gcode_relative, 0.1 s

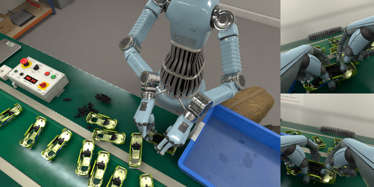R 776 115 57, 6 50 -86, 100 0 6, 0, tips 17 71 127, 16 106 127, 6 67 81, -9 63 72, -21 60 63. L 776 162 35, 6 -42 -91, -100 -3 -5, 49, tips 15 -54 128, 25 -120 128, 7 -120 127, -10 -64 58, -22 -63 51. Camera 1111 257 898, -49 -29 -82, -49 87 -1

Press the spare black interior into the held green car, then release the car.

T1 G91 G1 X-0.2 Y7.2 Z0.6 A1.3 B-0.6 C-0.2 S0.0
T2 G91 G1 X0.0 Y0.0 Z0.0 A0.0 B0.0 C0.0 S34.9
